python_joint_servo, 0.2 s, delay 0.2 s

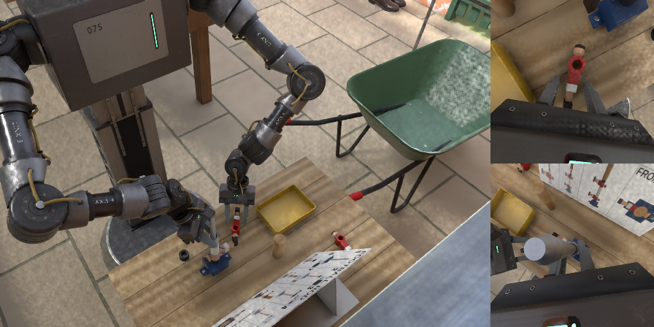R joints 69 17 -108 100 -36 -39 -72, 498 -2 156, 37 38 -85, 71 -70 0, 22. L joints 58 27 -121 97 -20 -40 -80, 412 135 22, 29 -24 -93, -63 -77 0, 46. Torso joints 857. Base. Camera 996 -277 1169, -51 38 -77, 58 81 2
right.servo_j([1.198, 0.296, -1.877, 1.737, -0.630, -0.683, -1.258])
right.gripper.move(0.022)
left.servo_j([1.015, 0.473, -2.116, 1.699, -0.346, -0.699, -1.402])
left.gripper.move(0.046)
torso.move(0.857)
base.move(0.000, 0.000, 0.000)

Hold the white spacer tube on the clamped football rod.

right.servo_j([1.299, 0.296, -1.839, 1.846, -0.783, -0.677, -1.087])
right.gripper.move(0.000)
left.servo_j([1.067, 0.533, -2.122, 1.826, -0.360, -0.727, -1.422])
